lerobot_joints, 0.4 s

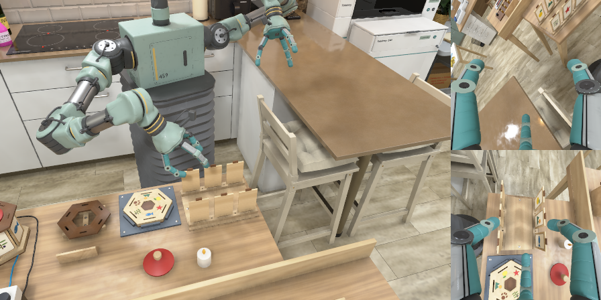R joints 69 43 -50 107 -126 97 -112, 550 -139 188, 31 53 -79, 77 -63 -12, 87, tips 0 -57 147, 42 24 147, -42 24 147. L joints 23 101 18 143 -101 82 -89, 356 309 337, 66 -23 -71, -49 -85 -18, 142, tips 0 82 147, 71 -41 147, -71 -41 147. Torso joints 368. Camera 1199 -444 808, -66 41 -63, 52 86 2
{"right_j1.pos": 68.9, "right_j2.pos": 43.3, "right_j3.pos": -49.6, "right_j4.pos": 106.5, "right_j5.pos": -125.7, "right_j6.pos": 96.9, "right_j7.pos": -112.0, "right_grip.pos": 61, "right_thumb_x.pos": 0.0, "right_thumb_y.pos": -56.9, "right_thumb_z.pos": 146.7, "right_index_x.pos": 42.2, "right_index_y.pos": 24.3, "right_index_z.pos": 146.8, "right_middle_x.pos": -42.2, "right_middle_y.pos": 24.4, "right_middle_z.pos": 146.8, "left_j1.pos": 23.0, "left_j2.pos": 101.2, "left_j3.pos": 18.2, "left_j4.pos": 142.7, "left_j5.pos": -101.0, "left_j6.pos": 82.0, "left_j7.pos": -88.5, "left_grip.pos": 100, "left_thumb_x.pos": 0.0, "left_thumb_y.pos": 82.0, "left_thumb_z.pos": 146.6, "left_index_x.pos": 71.1, "left_index_y.pos": -41.0, "left_index_z.pos": 146.5, "left_middle_x.pos": -71.1, "left_middle_y.pos": -41.0, "left_middle_z.pos": 146.5, "t1.pos": 367.9}

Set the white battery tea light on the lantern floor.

{"right_j1.pos": 73.7, "right_j2.pos": 34.1, "right_j3.pos": -56.4, "right_j4.pos": 77.4, "right_j5.pos": -134.3, "right_j6.pos": 98.1, "right_j7.pos": -109.2, "right_grip.pos": 44, "right_thumb_x.pos": 0.0, "right_thumb_y.pos": -41.4, "right_thumb_z.pos": 146.8, "right_index_x.pos": 31.4, "right_index_y.pos": 17.9, "right_index_z.pos": 146.9, "right_middle_x.pos": -31.4, "right_middle_y.pos": 17.9, "right_middle_z.pos": 146.9, "left_j1.pos": 23.2, "left_j2.pos": 101.0, "left_j3.pos": 18.1, "left_j4.pos": 142.8, "left_j5.pos": -101.1, "left_j6.pos": 82.2, "left_j7.pos": -88.5, "left_grip.pos": 100, "left_thumb_x.pos": 0.0, "left_thumb_y.pos": 82.0, "left_thumb_z.pos": 146.6, "left_index_x.pos": 71.1, "left_index_y.pos": -41.0, "left_index_z.pos": 146.5, "left_middle_x.pos": -71.1, "left_middle_y.pos": -41.0, "left_middle_z.pos": 146.5, "t1.pos": 368.3}
